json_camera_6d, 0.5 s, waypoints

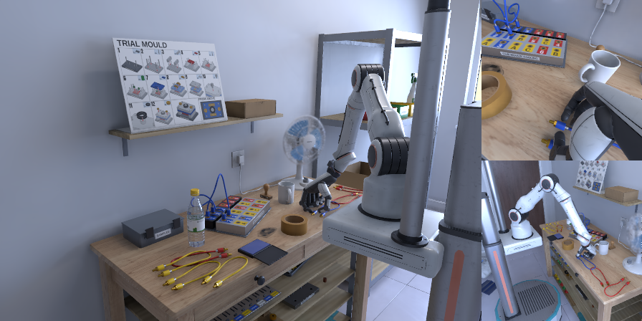R 338 241 1611, -3 98 -21, -78 10 62, 13, tips 24 42 155, 25 90 156, 9 62 106, -14 57 94, -30 55 85. Base. Camera 641, 0 -97 -25
{"arm": {"position": [0.338, 0.241, 1.611], "rotation": [-0.627, -0.184, -0.757, -0.779, 0.104, 0.619], "gripper": 0.013, "thumb": [0.024, 0.042, 0.155], "index": [0.025, 0.090, 0.156], "middle": [0.009, 0.062, 0.106], "ring": [-0.014, 0.057, 0.094], "little": [-0.030, 0.055, 0.085]}, "base": [0.000, 0.000, 0.000]}

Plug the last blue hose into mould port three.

{"arm": {"position": [0.322, 0.243, 1.624], "rotation": [-0.646, -0.194, -0.739, -0.751, -0.012, 0.660], "gripper": 0.013, "thumb": [0.024, 0.042, 0.155], "index": [0.024, 0.092, 0.156], "middle": [0.009, 0.062, 0.106], "ring": [-0.014, 0.057, 0.094], "little": [-0.030, 0.055, 0.085]}, "base": [0.000, 0.000, 0.000]}
